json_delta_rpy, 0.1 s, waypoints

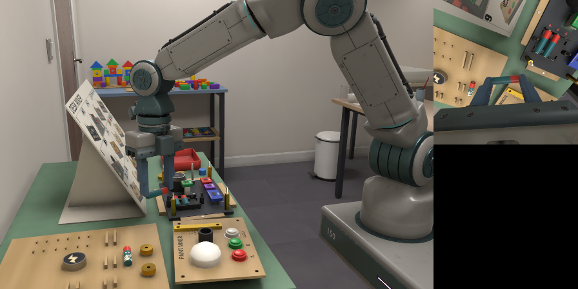R 562 -112 100, 1 4 -100, -89 -45 -3, 49. Base. Camera 640 666 423, -25 -93 -29, -97 26 0

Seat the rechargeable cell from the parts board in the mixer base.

{"arm": {"position": {"x": -41.8, "y": -40.6, "z": 10.0}, "rotation": {"roll": 1.5, "pitch": -1.6, "yaw": 25.3}, "grip": 0.35}, "base": {"forward": 0.0, "left": -0.2, "turn_left": 0.0}}
